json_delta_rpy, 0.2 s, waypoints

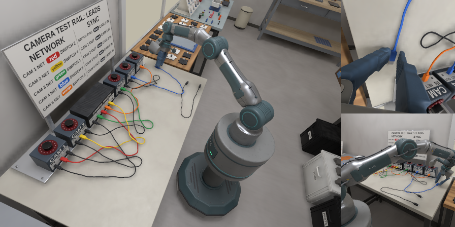R 508 -541 32, 20 29 -94, 54 77 35, 19. Base. Camera 615 606 842, -16 -65 -74, -98 5 17

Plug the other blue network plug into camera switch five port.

{"arm": {"position": {"x": 1.0, "y": 3.2, "z": -11.5}, "rotation": {"roll": -0.4, "pitch": -0.2, "yaw": 0.2}}, "base": {"forward": 0.1, "left": 0.0, "turn_left": 0.0}}
